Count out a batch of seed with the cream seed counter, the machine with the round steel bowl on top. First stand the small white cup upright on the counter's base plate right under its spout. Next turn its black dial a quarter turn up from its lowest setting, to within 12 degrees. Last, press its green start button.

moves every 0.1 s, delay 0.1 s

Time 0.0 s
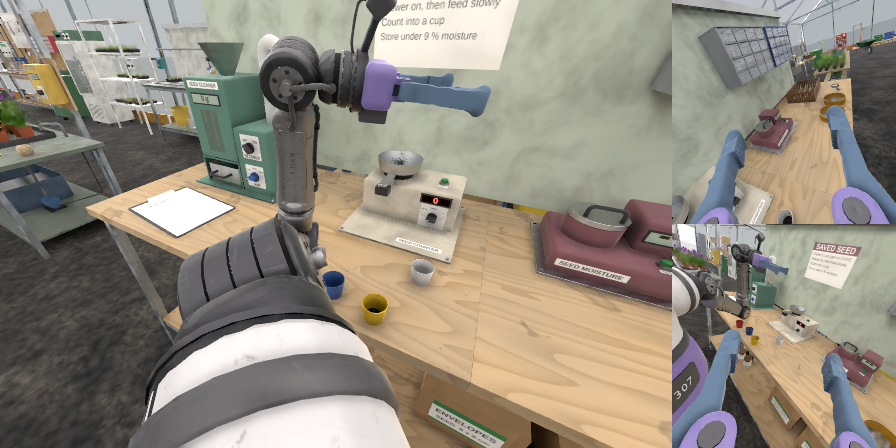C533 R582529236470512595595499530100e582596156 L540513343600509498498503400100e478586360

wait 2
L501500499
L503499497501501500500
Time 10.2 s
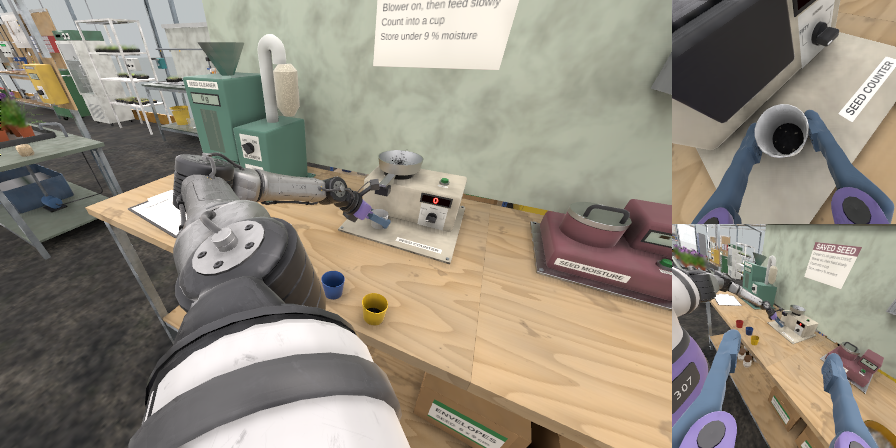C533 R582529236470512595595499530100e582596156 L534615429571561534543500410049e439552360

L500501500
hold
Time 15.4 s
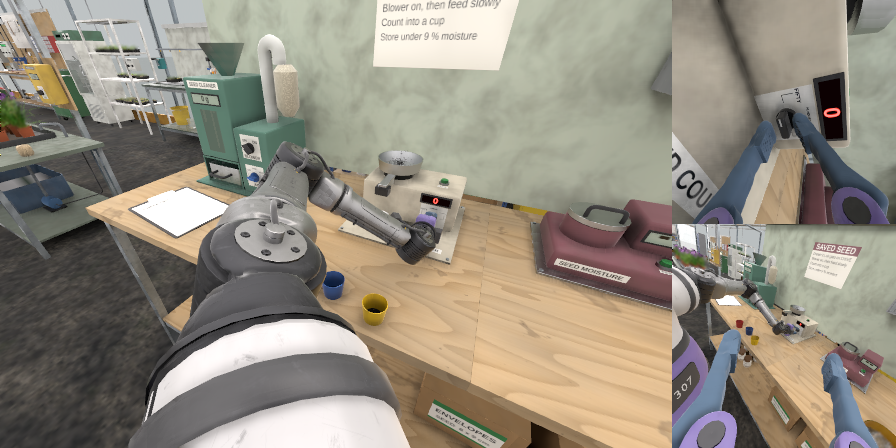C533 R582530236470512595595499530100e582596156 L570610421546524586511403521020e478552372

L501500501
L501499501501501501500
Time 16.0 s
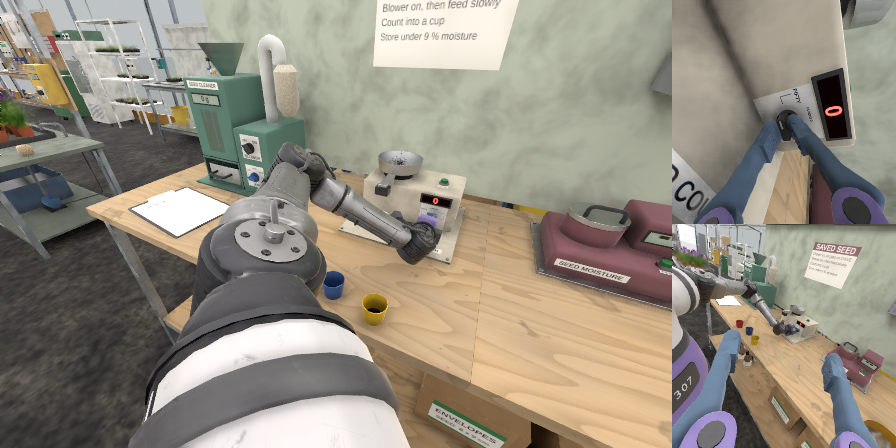C533 R582530236470512595595499530100e582596156 L570610421545524586522404515011e479552372

L501500501515509529500
L501500501515509530500
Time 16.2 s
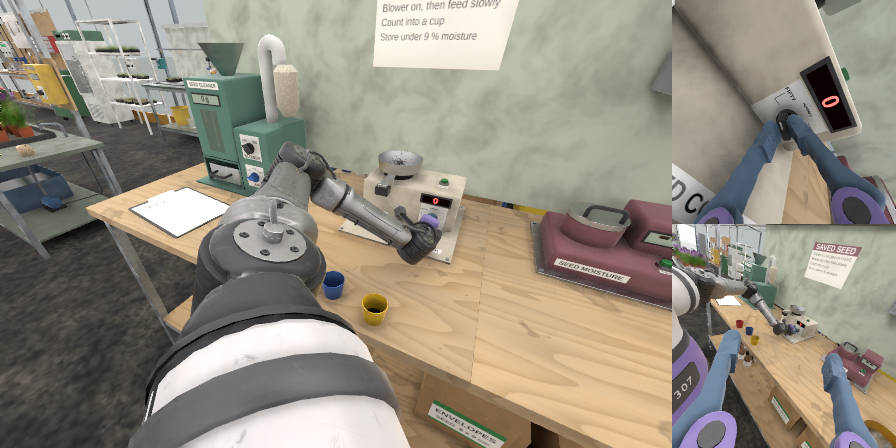C533 R582529236470512595595499530100e582596156 L570610421545523586541409503011e479552372

L501500501515509530500
L501500501514509530500e502493501
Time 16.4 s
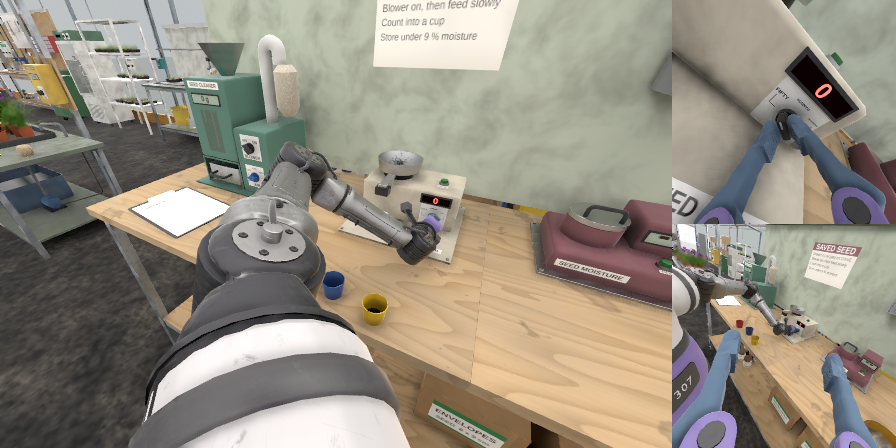C533 R582530236470512595595499530100e582596156 L570610421545523586563424487011e479552372

L501500501514509530500
L501500501515509530500
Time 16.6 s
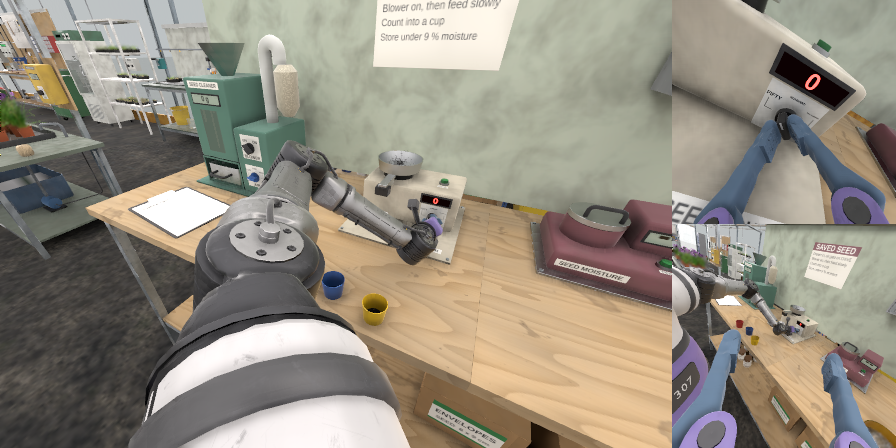C533 R582529236470512595595499530100e582596156 L570610421545523586574437478011e480551372

L501500501515509530500
L501500501515509530500
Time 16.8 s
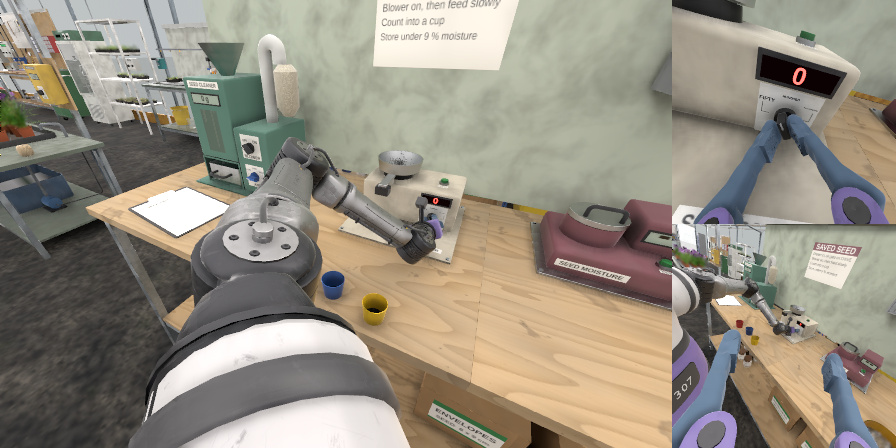C533 R582529236470512595595499530100e582596156 L570610421546523586584457467011e480550372

L501500501512507525500
L501500501509506518500
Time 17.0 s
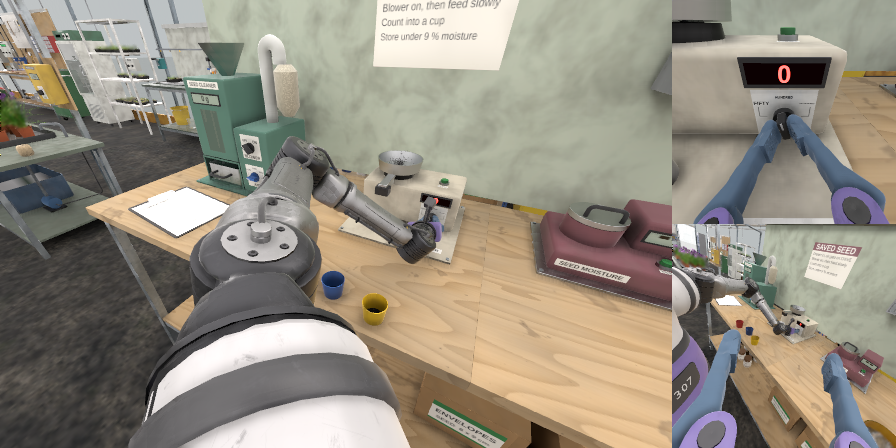C533 R582529236470512595595499530100e582596156 L570610421546524586589481458010e480550372

L500500501505504510500
hold
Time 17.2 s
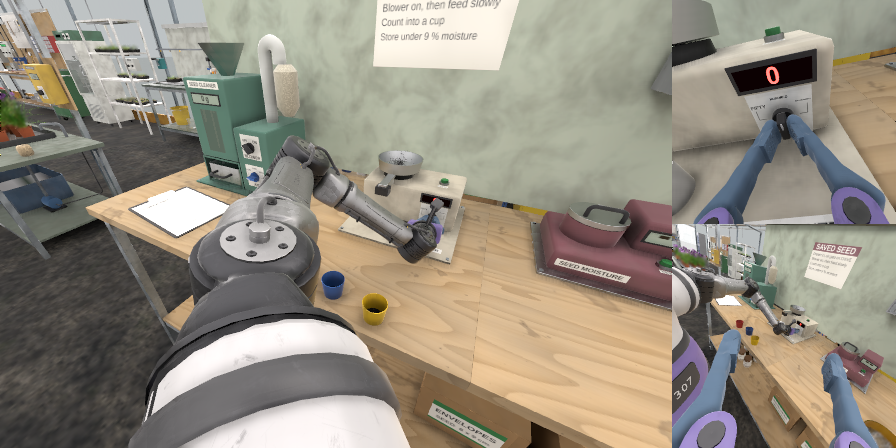C533 R582529236470512595595499530100e582596156 L570610421546524586588498453010e480549372

hold
L500500501500501500516
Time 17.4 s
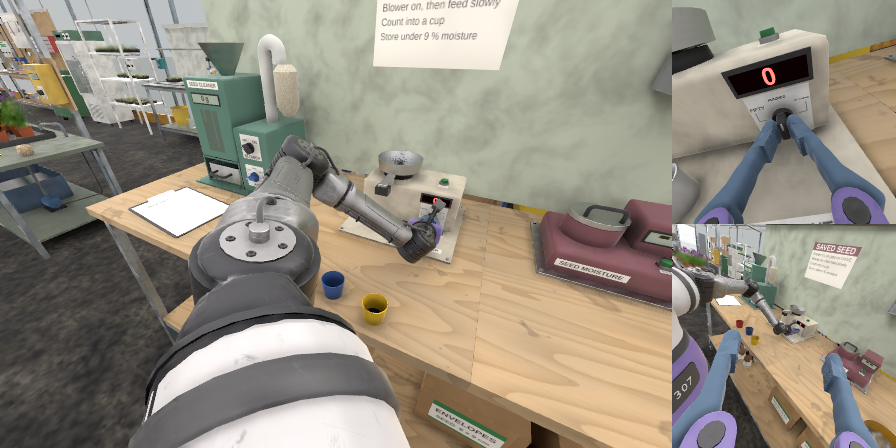C533 R582529236470512595595499530100e582596156 L570610421546524586588500453010e480549372

hold
hold
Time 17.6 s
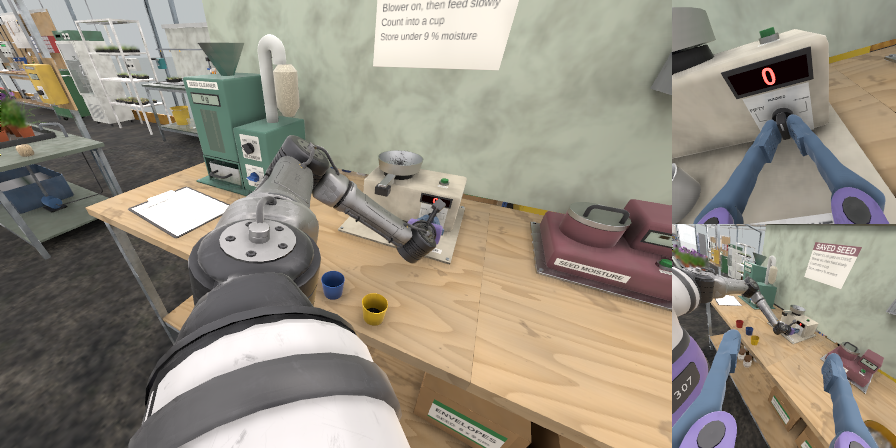C533 R582529236470512595595499530100e582596156 L570610421546524585588500453010e480549372

hold
L500500498
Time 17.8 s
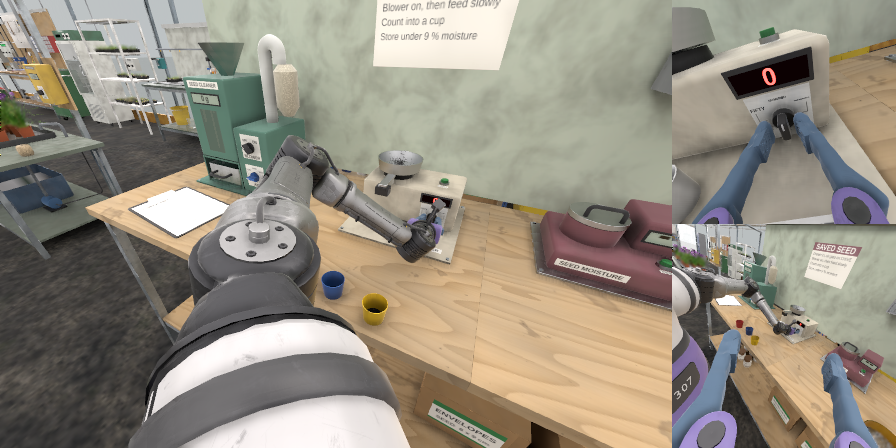C533 R582529236470512595595499530100e582596156 L570610421546524585588500452026e480549372

L496497492
L492492485500500500496
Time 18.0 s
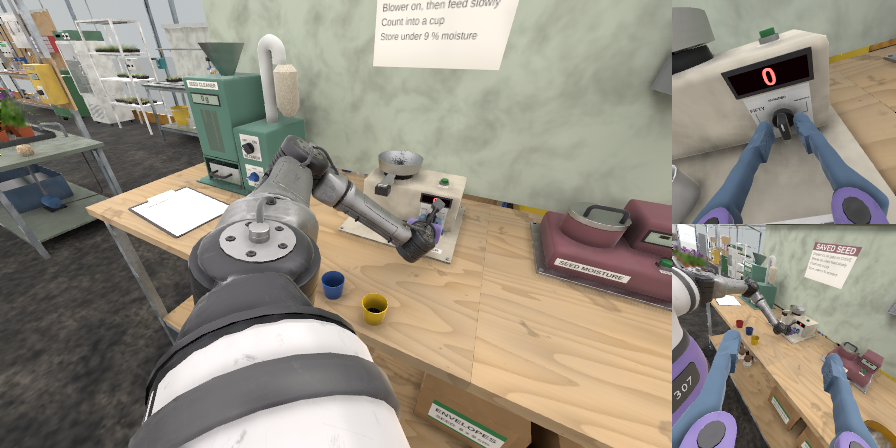C533 R582529236470512595595499530100e582596156 L570610421546524585588500452026e480549372

L490483482499500501500
L491474484496500503487
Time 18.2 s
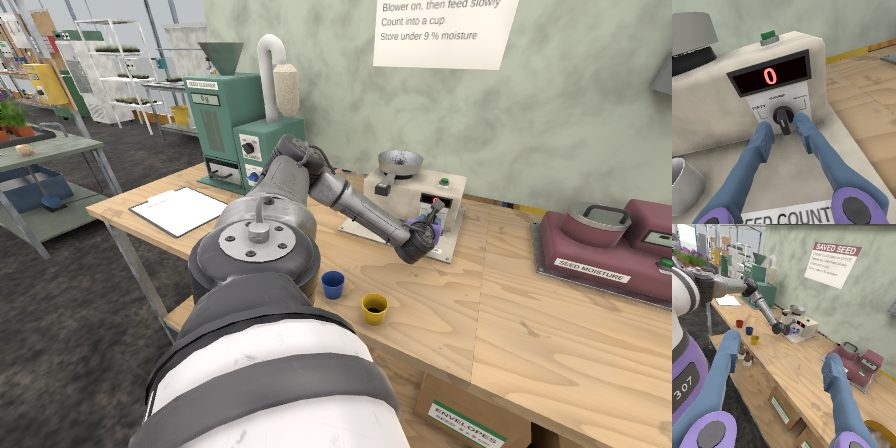C533 R582529236470512595595499530100e582596156 L568608418546525585588500452026e477549372

L496462493493500504500
L502453503490500505494
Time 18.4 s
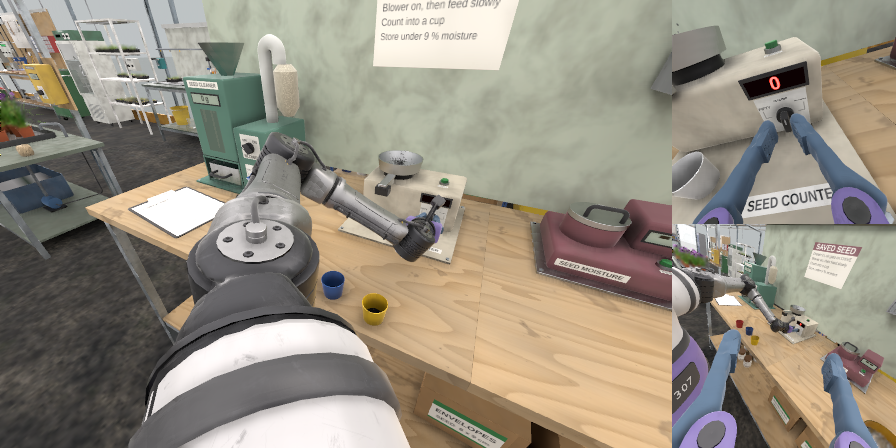C533 R582529236470512595595499530100e582596156 L566603414546528584588500452013e472547372

L505451509489500506500
L507455512489500506495
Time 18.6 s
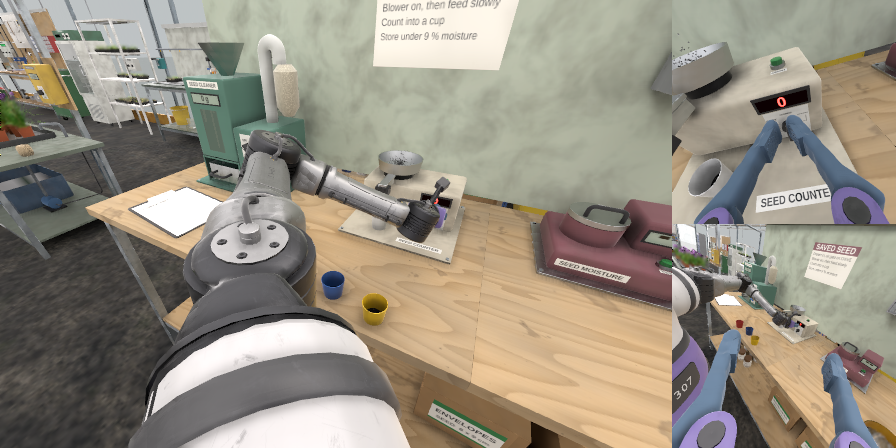C533 R582529236470512595595499530100e582596156 L567590415544538581588500452004e466545371

L511465519490500506500
L516475526491500505500
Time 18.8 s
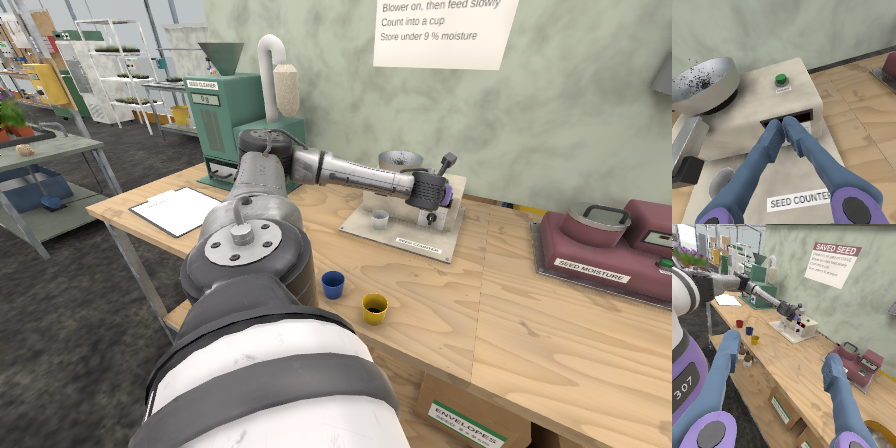C533 R582529236470512595595499530100e582596156 L568583417543544579588500453000e465544371

L520486534492500505500
L523494539492500504500
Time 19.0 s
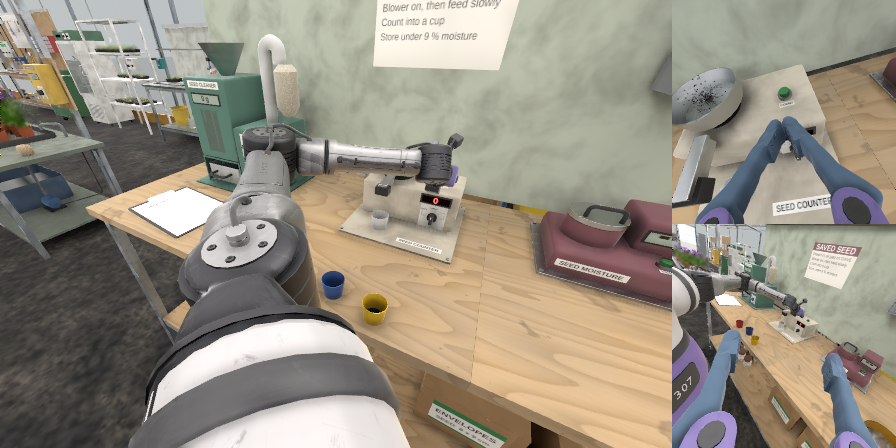C533 R582529236470512595595499530100e582596156 L571577423541552575588500453000e469543371

L525500543492500504500e543489501
L524505542493500504500
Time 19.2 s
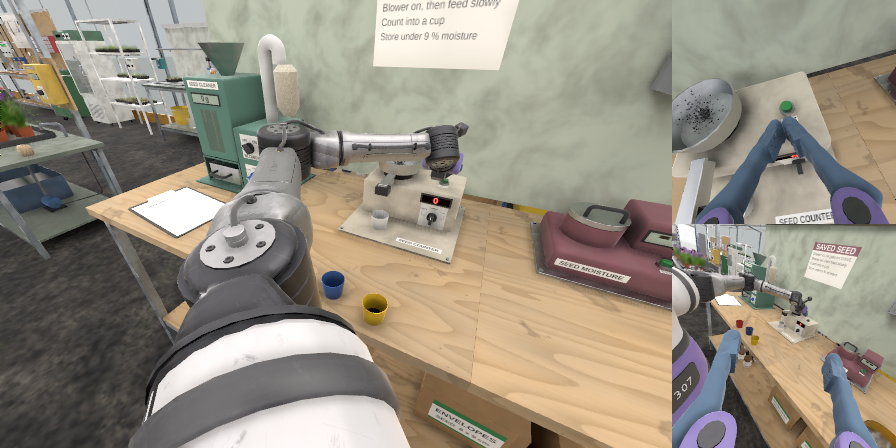C533 R582529236470512595595499530100e582596156 L576575431539558572588500452000e477541372

L517510529496500502500
L508519513
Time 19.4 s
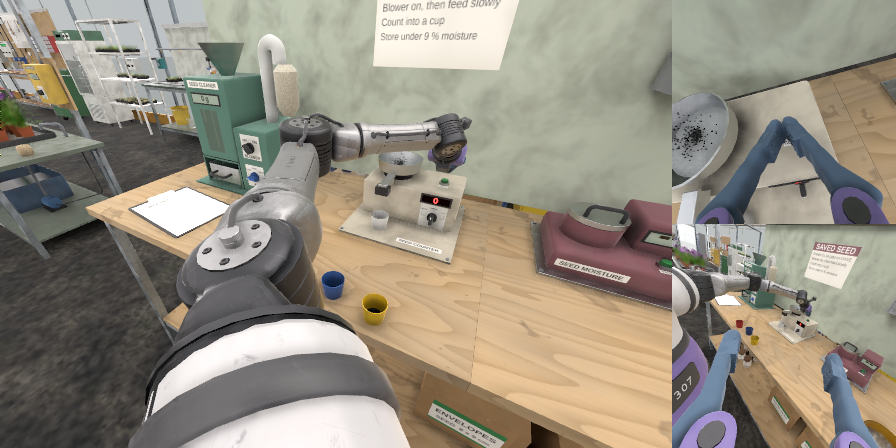C533 R582529236470512595595499530100e582596156 L583576442537564568588499452000e490539372

L502522505500500501500
L500519502
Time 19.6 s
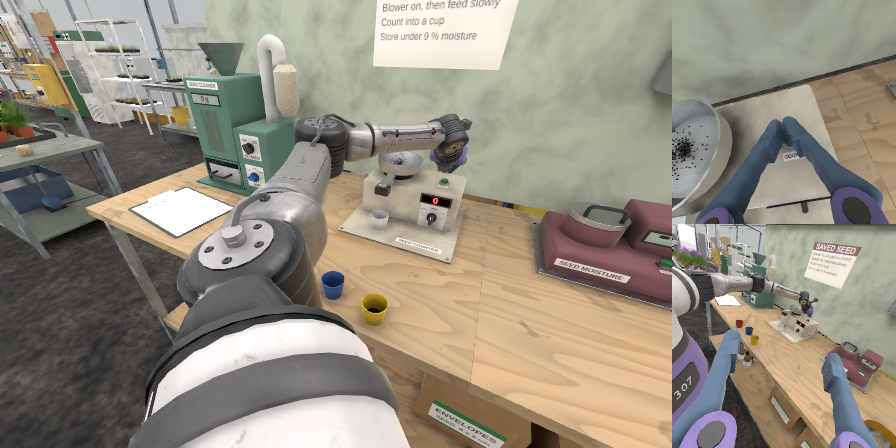C533 R582529236470512595595499530100e582596156 L584579444537564567588499452000e491540372

L500514500
L500508499
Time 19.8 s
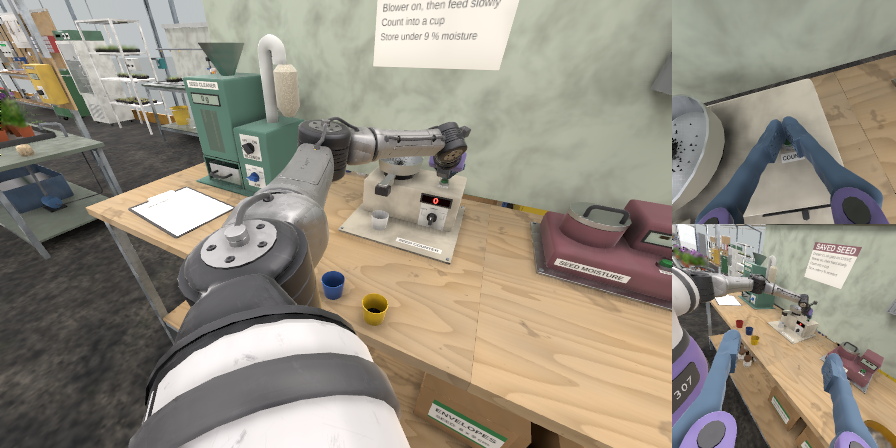C533 R582529236470512595595499530100e582596156 L584584444536565567588500452000e493541372

L500504499
hold
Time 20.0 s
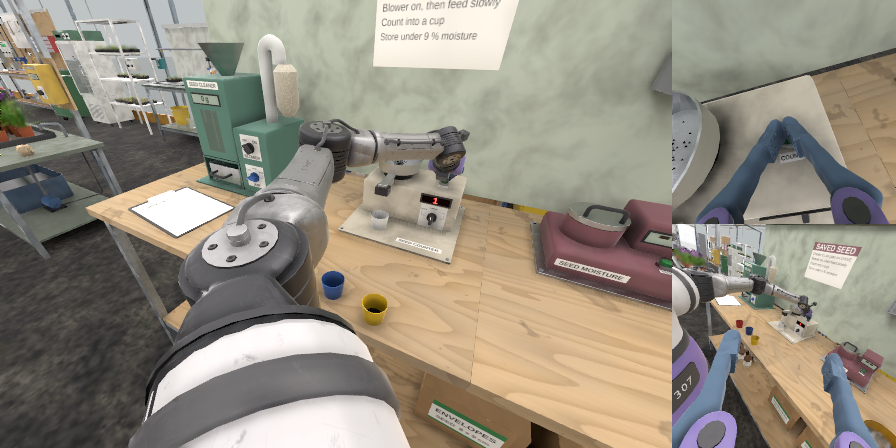C533 R582529236470512595595499530100e582596156 L584585444537564567588500452000e493541372

hold
hold
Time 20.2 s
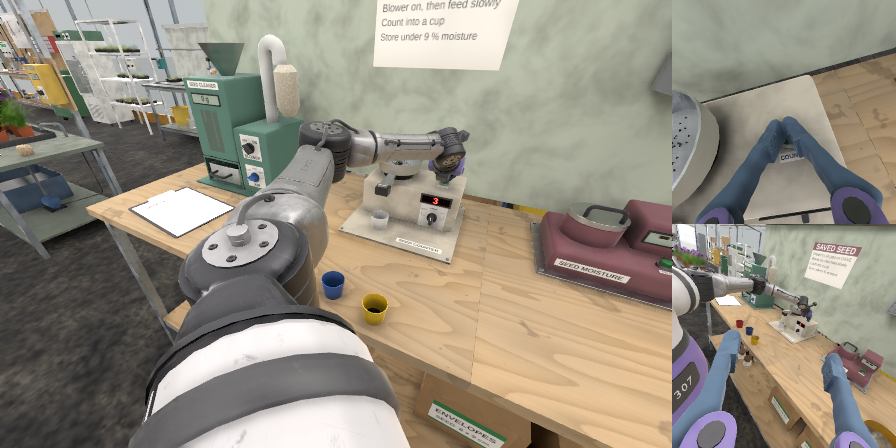C533 R582529236470512595595499530100e582596156 L584585444537564567588500452000e493541372

hold
L500493500
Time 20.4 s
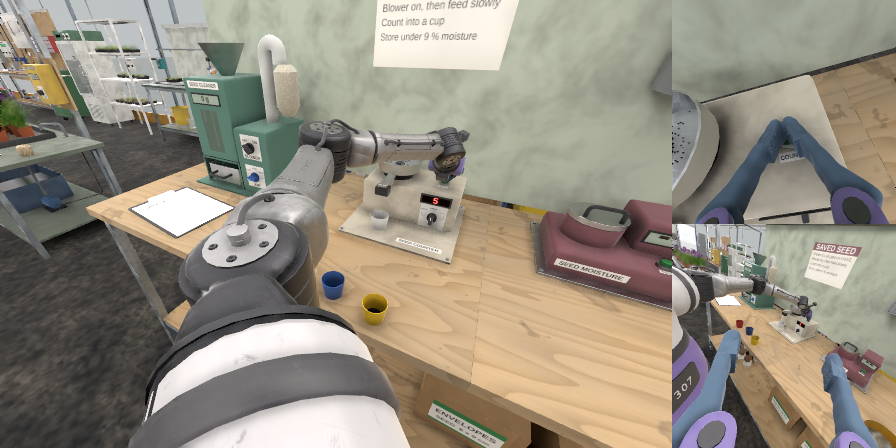C533 R582529236470512595595499530100e582596156 L584585444537564567588500452000e493541372

L499483499500500500510
L496474492500500500508
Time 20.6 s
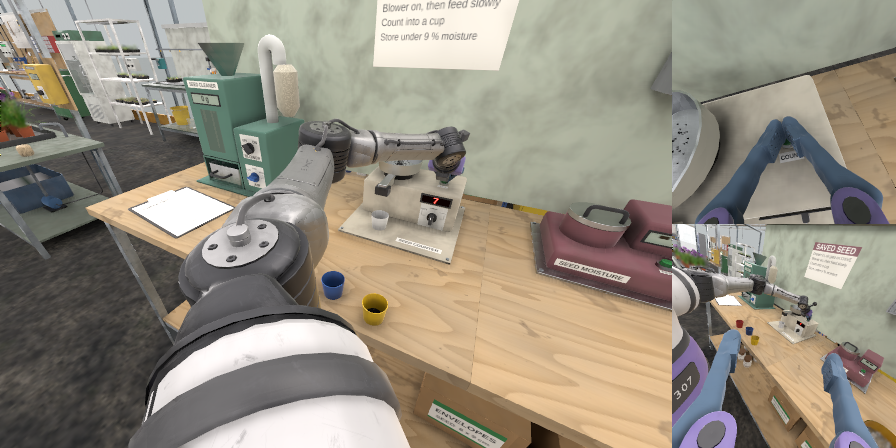C533 R582529236470512595595499530100e582596156 L584584444536564567588500452000e492541372

L492469484500500500540
L488471472500500500540
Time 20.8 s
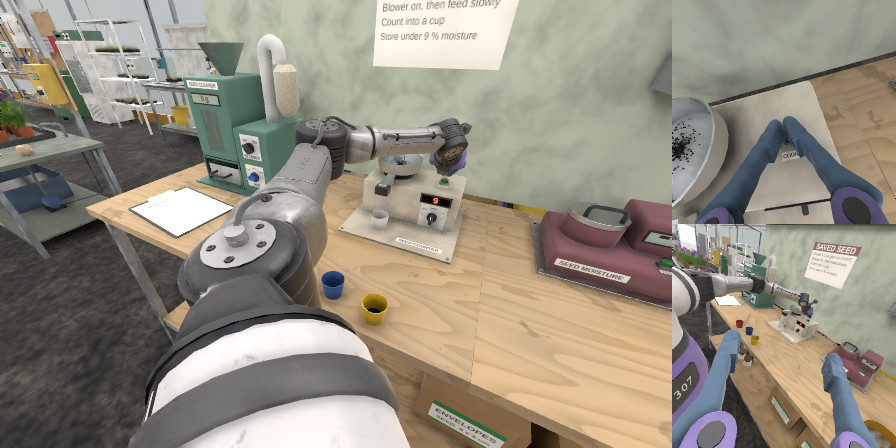C533 R582529236470512595595499530100e582596156 L583579443536564567588500452007e490540372

L483476462500500500540
L481477457500500500540
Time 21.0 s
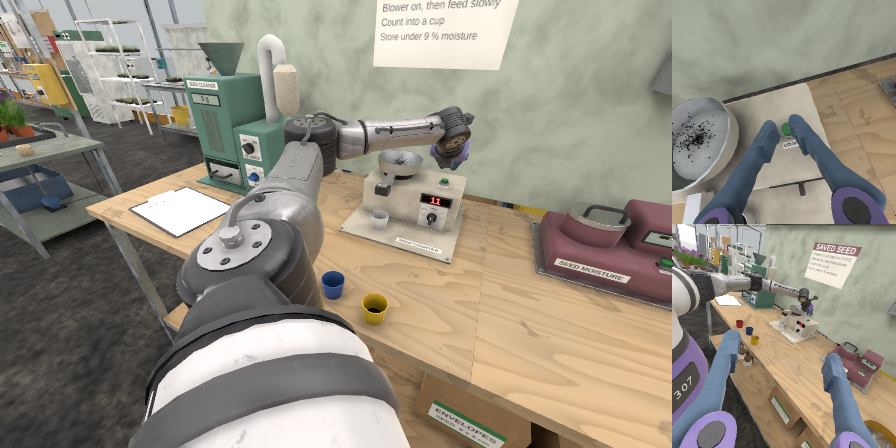C533 R582529236470512595595499530100e582596156 L581572437537564567588500452017e485539372

L481478457500499500540
L484482464499499500540
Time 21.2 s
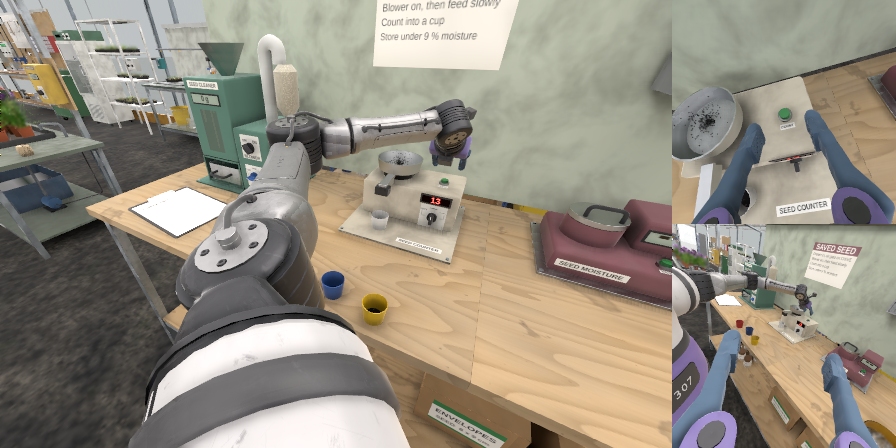C533 R582529236470512595595499530100e582596156 L577567428537564568588500452057e478539372

L489487474499500500529
L494494486
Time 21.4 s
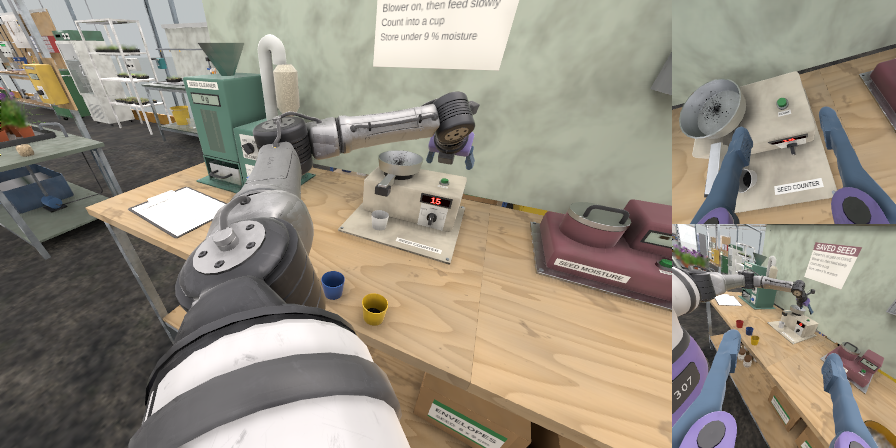C533 R582529236470512595595499530100e582596156 L573563419537564568588500453097e474539372

hold
hold
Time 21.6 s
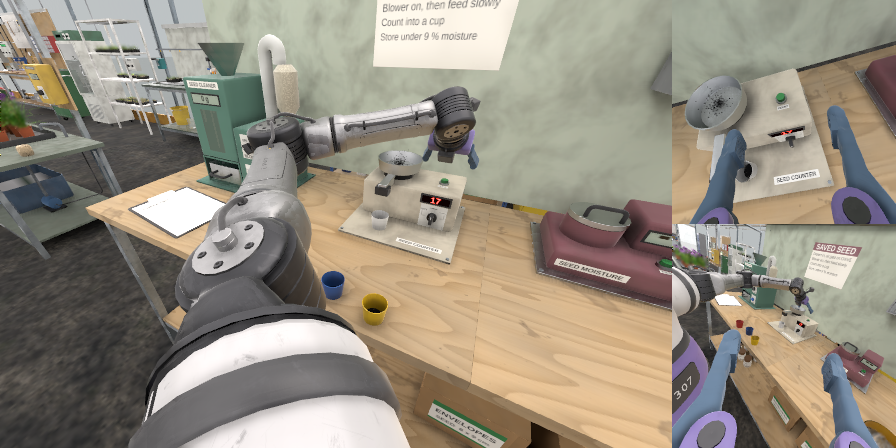C533 R582529236470512595595499530100e582596156 L571561416537564567588500452100e472540372

hold
hold
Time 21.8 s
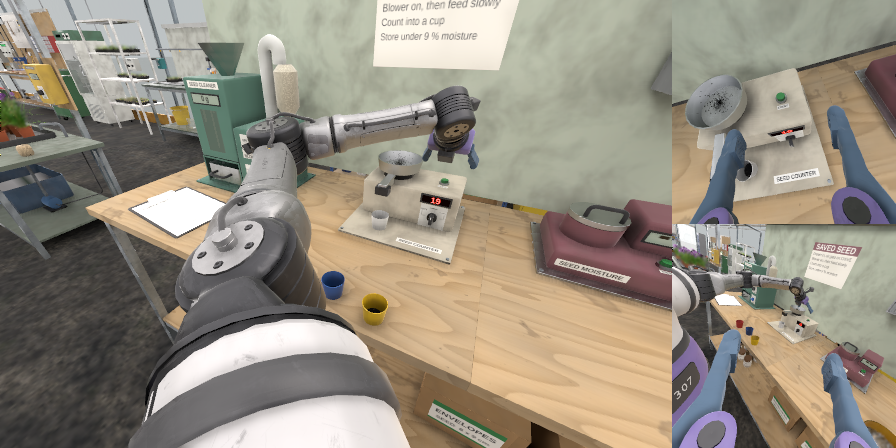C533 R582529236470512595595499530100e582596156 L571561416537564567588500452100e472540372

hold
hold
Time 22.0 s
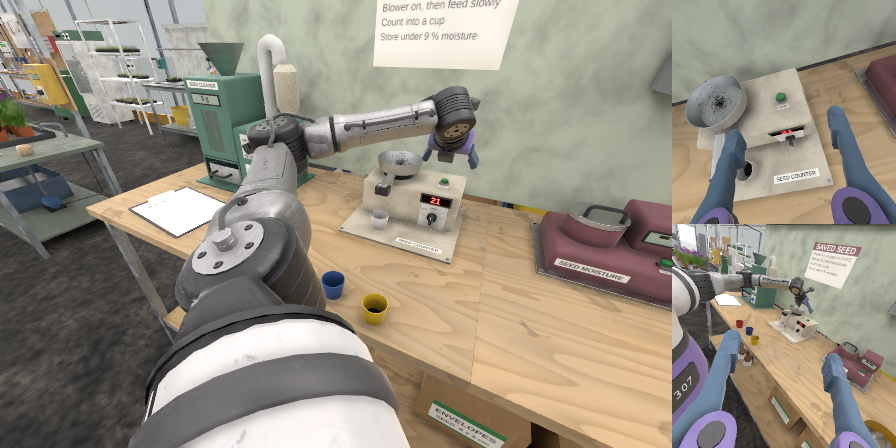C533 R582529236470512595595499530100e582596156 L571561416537564567588500452100e472540372

hold
hold
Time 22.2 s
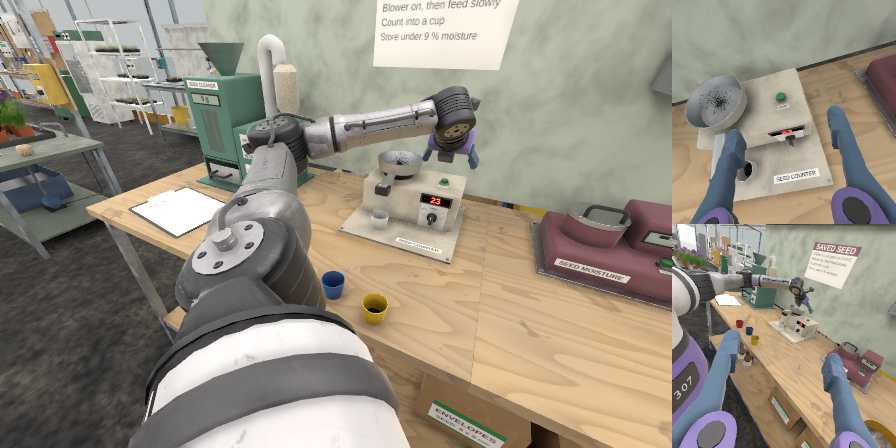C533 R582529236470512595595499530100e582596156 L571561416537564567588500452100e472540372

hold
hold
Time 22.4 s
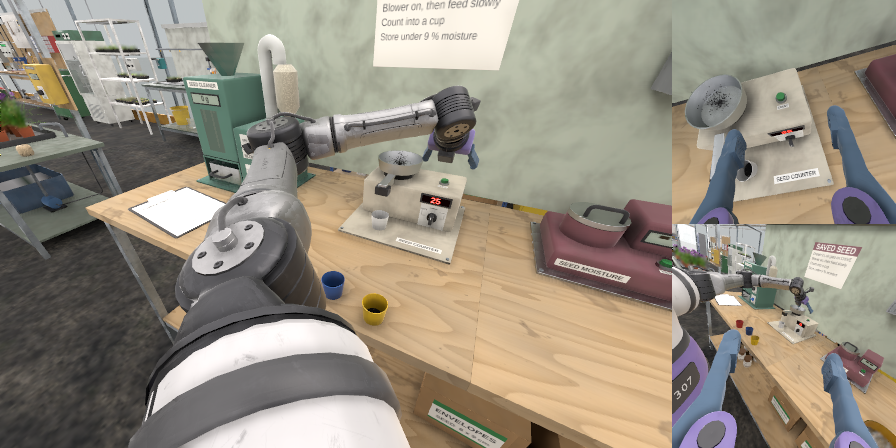C533 R582529236470512595595499530100e582596156 L571561416537564567588500452100e472540372

hold
hold
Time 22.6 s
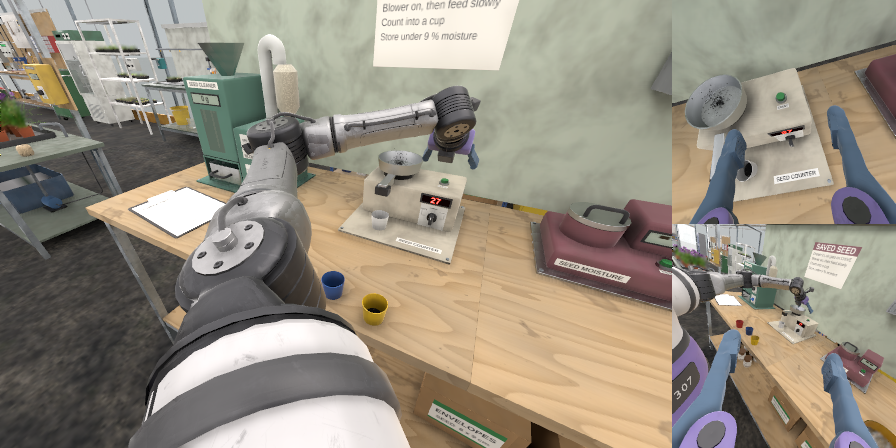C533 R582529236470512595595499530100e582596156 L571561416537564567588500452100e472540372

hold
hold
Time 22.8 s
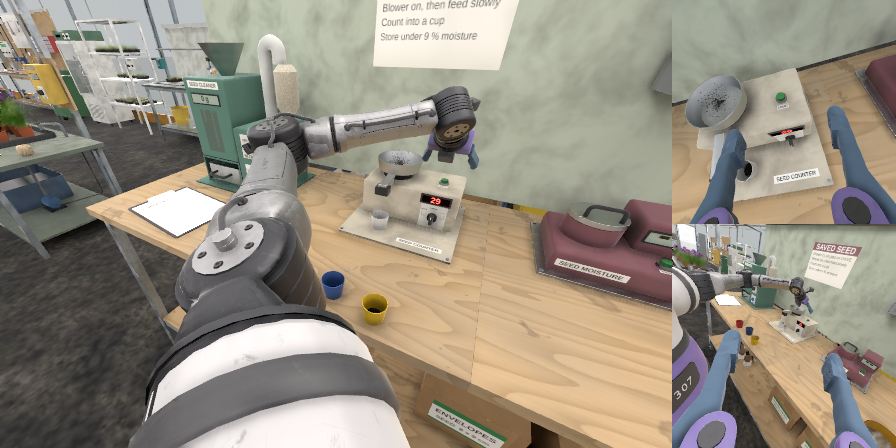C533 R582529236470512595595499530100e582596156 L571561416537564567588500452100e472540372

hold
hold
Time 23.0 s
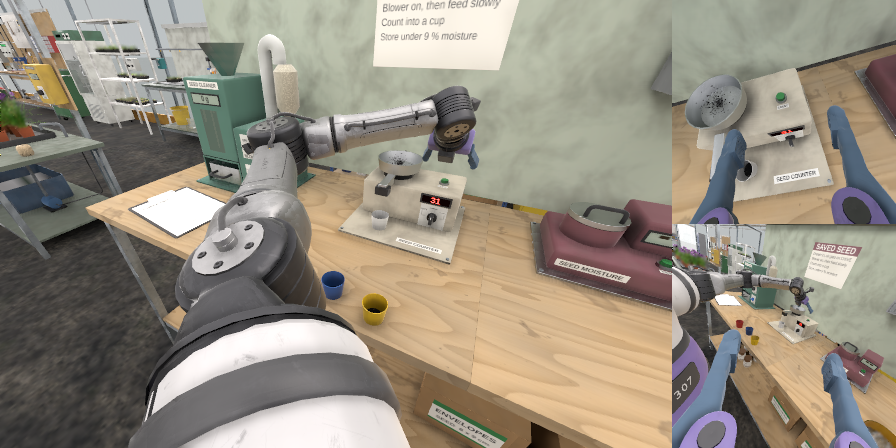C533 R582529236470512595595499530100e582596156 L571561416537564567588500452100e472540372

hold
hold
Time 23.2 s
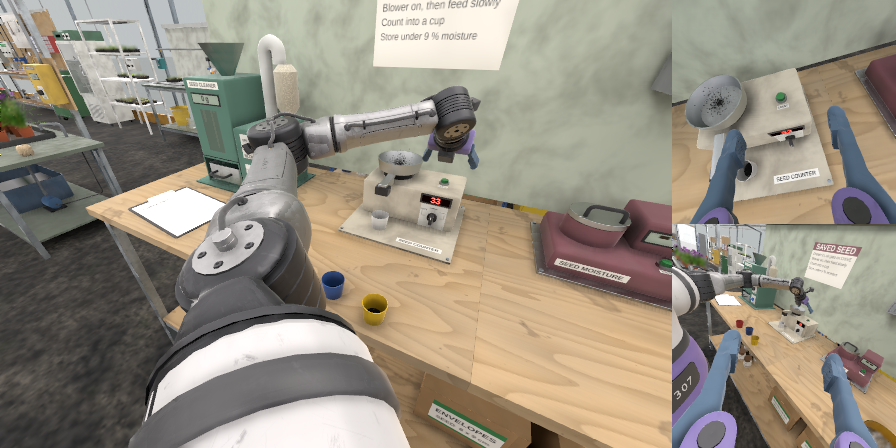C533 R582529236470512595595499530100e582596156 L571561416537564567588500452100e472540372

hold
hold
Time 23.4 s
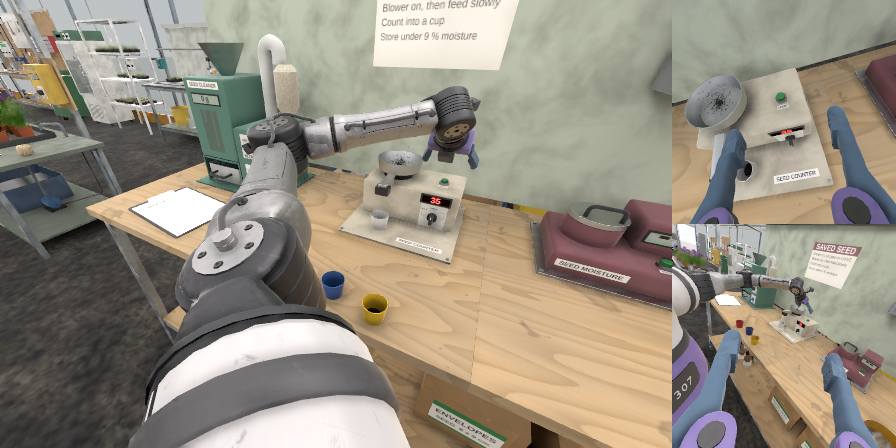C533 R582529236470512595595499530100e582596156 L571561416537564567588500452100e472540372

hold
hold
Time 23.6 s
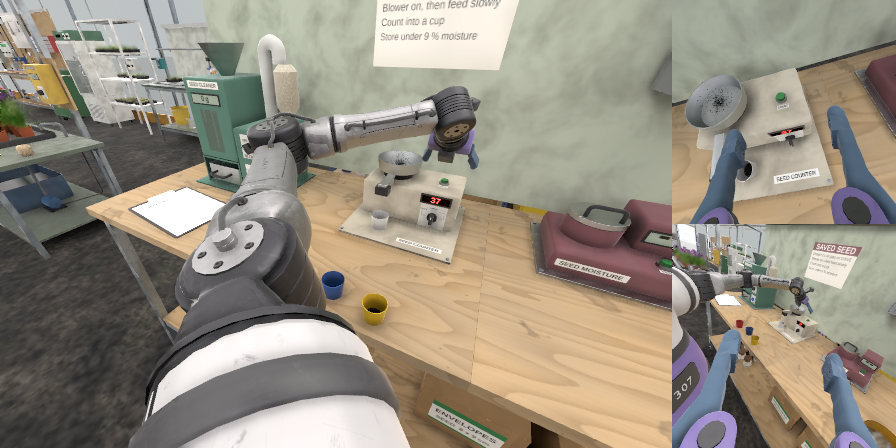C533 R582529236470512595595499530100e582596156 L571561416537564567588500452100e472540372

hold
hold
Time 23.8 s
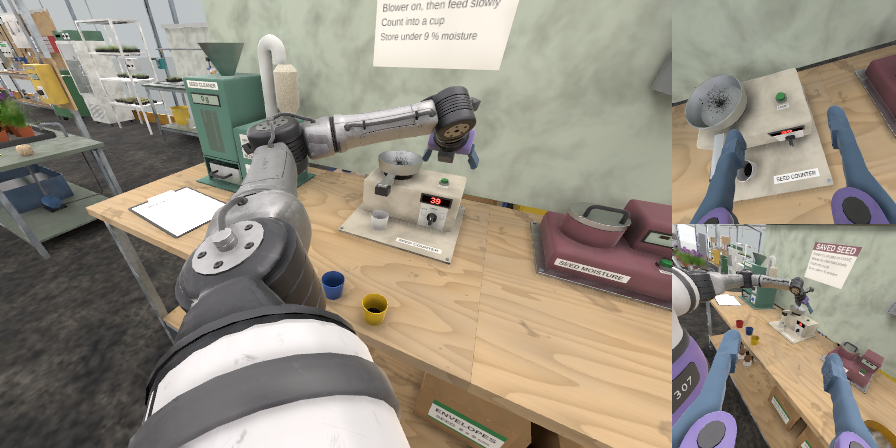C533 R582529236470512595595499530100e582596156 L571561416537564567588500452100e472540372

hold
hold
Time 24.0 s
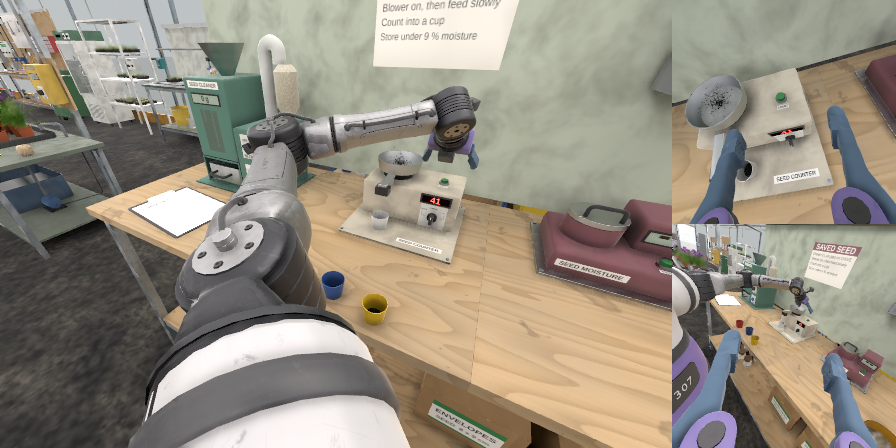C533 R582529236470512595595499530100e582596156 L571561416537564567588500452100e472540372

hold
hold
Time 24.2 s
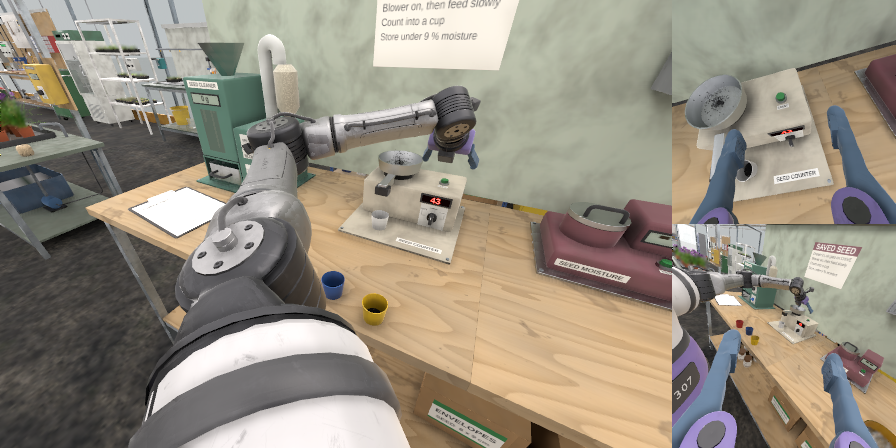C533 R582529236470512595595499530100e582596156 L571561416537564567588500452100e472540372

hold
hold
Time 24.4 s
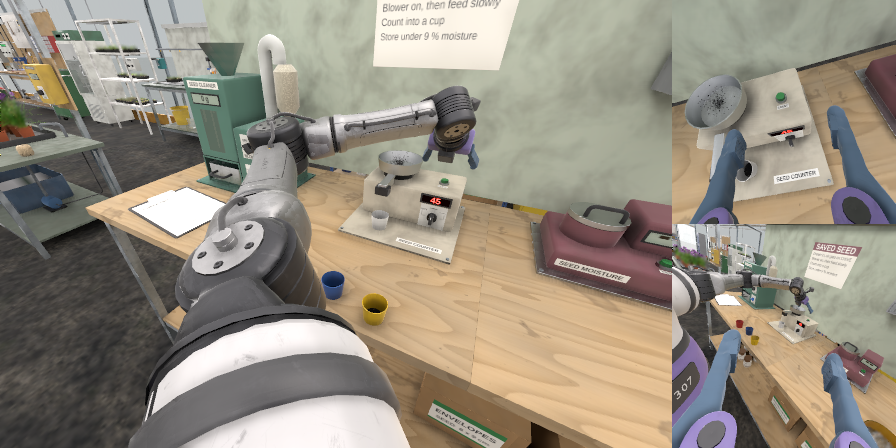C533 R582529236470512595595499530100e582596156 L571561416537564567588500452100e472540372

hold
hold
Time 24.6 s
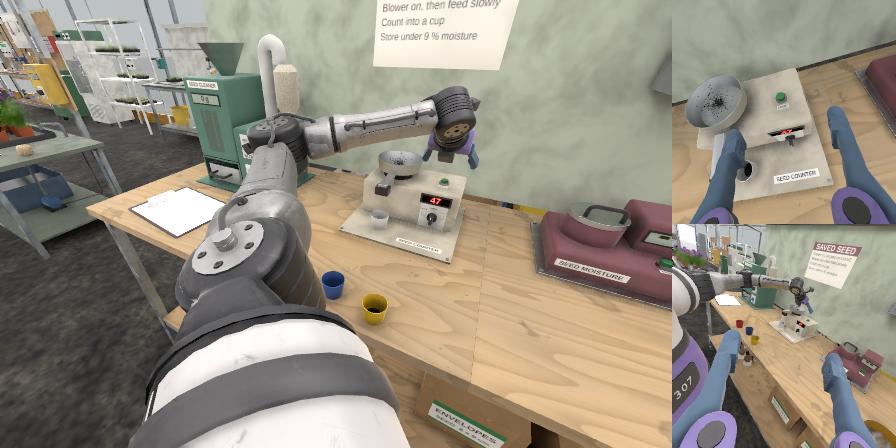C533 R582529236470512595595499530100e582596156 L571561416537564567588500452100e472540372

hold
hold
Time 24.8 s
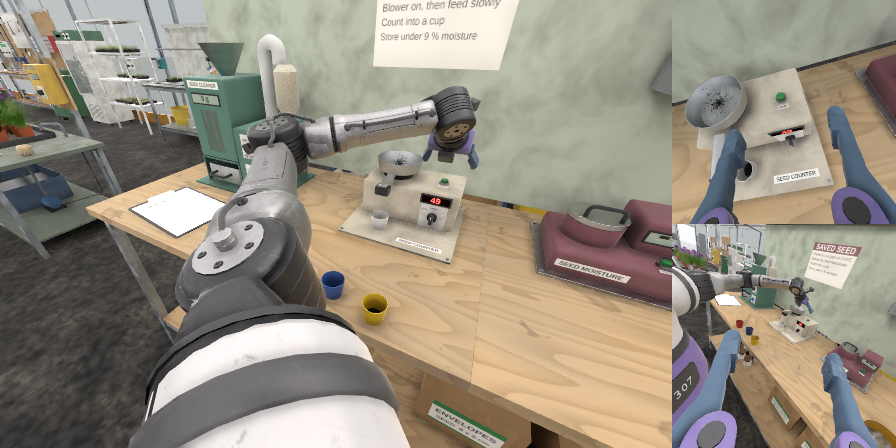C533 R582529236470512595595499530100e582596156 L571561416537564567588500452100e472540372

hold
hold
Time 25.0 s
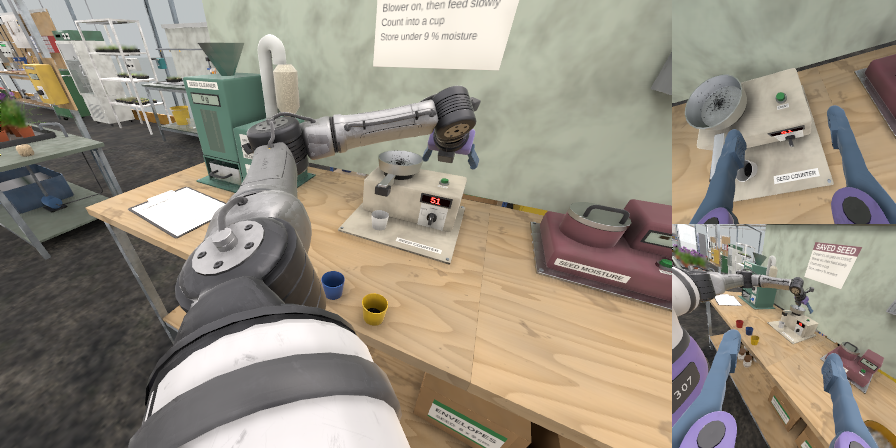C533 R582529236470512595595499530100e582596156 L571561416537564567588500452100e472540372

hold
hold
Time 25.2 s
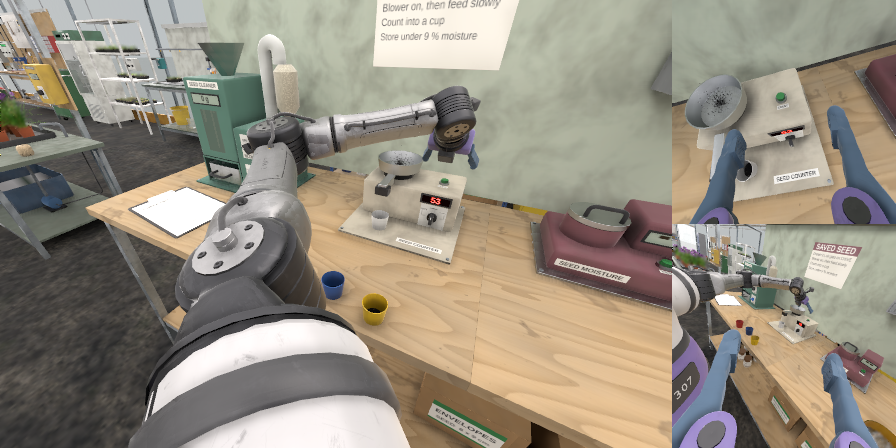C533 R582529236470512595595499530100e582596156 L571561416537564567588500452100e472540372

hold
hold
